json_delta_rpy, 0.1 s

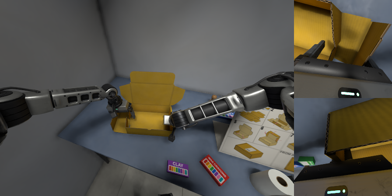R 432 -171 22, 47 -8 -88, 16 99 0, 9. L 476 107 38, -2 -19 -98, 15 97 -20, 109. Base. Head -4 45. Camera 120 -5 543, 71 -5 -70, -7 -100 0

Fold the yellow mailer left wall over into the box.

{"right": {"grip": 0.06}, "left": {"position": {"x": -0.9, "y": -2.8, "z": 9.5}, "rotation": {"roll": -1.2, "pitch": 0.2, "yaw": 0.1}, "grip": 0.98}}
